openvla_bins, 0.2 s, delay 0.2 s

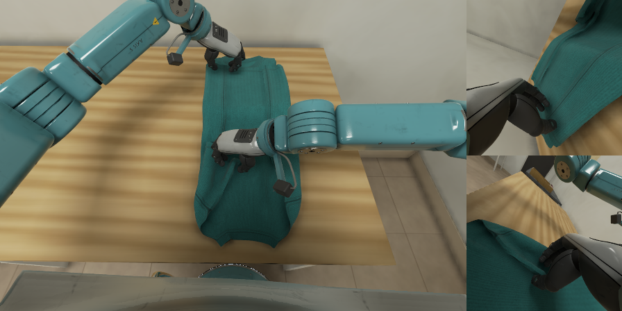R -3 20 493, -9 47 88, -90 -41 13, 30, tips 15 24 124, 21 69 125, 4 69 125. L -27 -241 578, -10 13 99, -99 5 -10, 30, tips 15 -25 124, 21 -69 125, 4 -69 125. Base. Camera 1268, 0 -51 -86

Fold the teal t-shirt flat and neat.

128 128 129 128 128 128 80 128 128 128 128 128 128 128 128 128 128 128 128 128 128 128 79 128 128 128 128 128 128 128 128 128 128 128 128
